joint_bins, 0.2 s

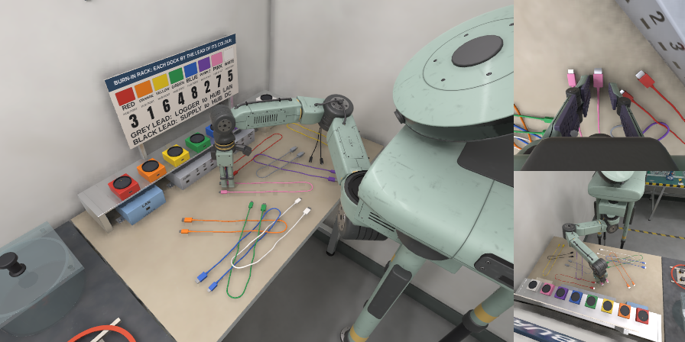R joints 52 105 -82 108 107 -92 16, 690 36 874, 0 0 -100, 66 -75 0, 31. Torso joints 579. Base. Camera 123 525 1582, 49 -56 -67, -76 -66 -1

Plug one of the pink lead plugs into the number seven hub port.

128 127 127 129 126 129 129 66 128 128 128 128
